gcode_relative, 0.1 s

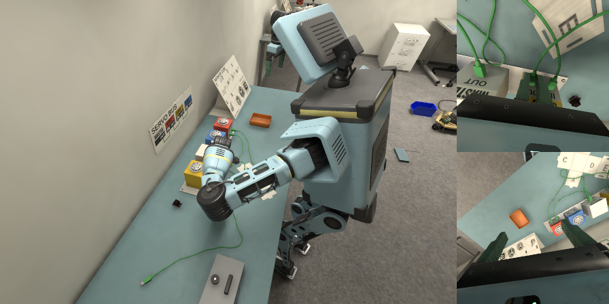R 403 -151 439, 0 0 -100, 0 100 0, 110. L 427 299 64, 22 9 -97, -34 94 1, 14. Base. Camera -88 833 914, 45 -57 -69, -79 -62 0

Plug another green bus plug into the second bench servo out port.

T2 G91 G1 X-0.8 Y-0.4 Z0.1 A0.0 B0.0 C0.0 S0.0
